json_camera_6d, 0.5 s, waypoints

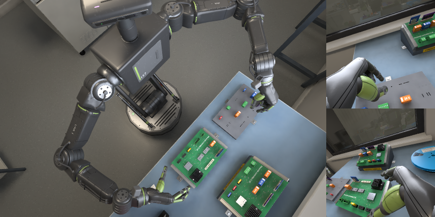R 54 285 684, 58 -48 65, 76 61 -23, 96, tips 15 -12 123, 21 106 124, 4 106 125, -13 107 122, -28 104 102. L 419 0 760, -15 55 82, -81 -55 21, 5, tips 15 -32 125, 16 -61 125, 6 -44 74, -10 -40 66, -21 -39 59. Base. Camera 842, -6 -28 -96
{"right": {"position": [0.054, 0.285, 0.684], "rotation": [0.286, -0.628, -0.724, 0.759, 0.609, -0.229], "gripper": 0.096, "thumb": [0.015, -0.012, 0.123], "index": [0.021, 0.106, 0.124], "middle": [0.004, 0.106, 0.125], "ring": [-0.013, 0.107, 0.122], "little": [-0.028, 0.104, 0.102]}, "left": {"position": [0.419, 0.000, 0.760], "rotation": [-0.566, 0.633, -0.529, -0.810, -0.546, 0.213], "gripper": 0.005, "thumb": [0.015, -0.032, 0.125], "index": [0.016, -0.061, 0.125], "middle": [0.006, -0.044, 0.074], "ring": [-0.010, -0.040, 0.066], "little": [-0.021, -0.039, 0.059]}, "base": [0.000, 0.000, 0.000]}

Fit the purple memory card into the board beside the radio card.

{"right": {"position": [0.054, 0.285, 0.684], "rotation": [0.286, -0.628, -0.724, 0.760, 0.609, -0.228], "gripper": 0.096, "thumb": [0.015, -0.012, 0.123], "index": [0.021, 0.106, 0.124], "middle": [0.004, 0.106, 0.125], "ring": [-0.013, 0.107, 0.122], "little": [-0.028, 0.104, 0.102]}, "left": {"position": [0.477, -0.039, 0.805], "rotation": [-0.551, 0.632, -0.545, -0.821, -0.526, 0.221], "gripper": 0.006, "thumb": [0.015, -0.032, 0.125], "index": [0.015, -0.062, 0.126], "middle": [0.007, -0.044, 0.074], "ring": [-0.010, -0.040, 0.065], "little": [-0.021, -0.039, 0.059]}, "base": [0.000, 0.000, 0.000]}
